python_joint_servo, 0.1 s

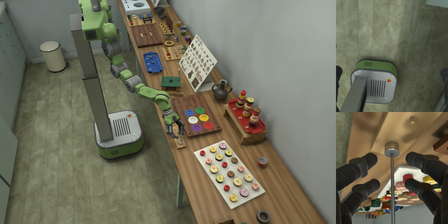R joints 65 14 54 42 26 -89 -64, 354 -791 933, 24 -52 -82, 91 42 0, 33, tips 19 -24 147, 18 24 147, -18 24 147, -18 -24 146. L joints 89 28 59 19 130 134 -133, 95 749 934, 0 0 -100, 100 10 0, 126, tips 18 74 147, 18 -74 147, -18 -74 147, -18 74 147. Torso joints 673. Base. Camera 4 -1731 2141, 20 67 -71, 96 -29 0
right.servo_j([1.141, 0.245, 0.949, 0.727, 0.462, -1.556, -1.119])
right.gripper.move(0.033)
right.move_thumb(0.019, -0.024, 0.147)
right.move_index(0.018, 0.024, 0.147)
right.move_middle(-0.018, 0.024, 0.147)
right.move_ring(-0.018, -0.024, 0.146)
left.servo_j([1.545, 0.484, 1.033, 0.330, 2.276, 2.339, -2.316])
left.gripper.move(0.126)
left.move_thumb(0.018, 0.074, 0.147)
left.move_index(0.018, -0.074, 0.147)
left.move_middle(-0.018, -0.074, 0.147)
left.move_ring(-0.018, 0.074, 0.147)
torso.move(0.673)
base.move(0.000, 0.000, 0.000)

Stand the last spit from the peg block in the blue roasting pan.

right.servo_j([1.141, 0.254, 0.931, 0.696, 0.443, -1.507, -1.138])
right.move_thumb(0.018, -0.024, 0.147)
right.move_ring(-0.018, -0.025, 0.147)
left.servo_j([1.545, 0.474, 1.014, 0.346, 2.291, 2.317, -2.301])
torso.move(0.683)
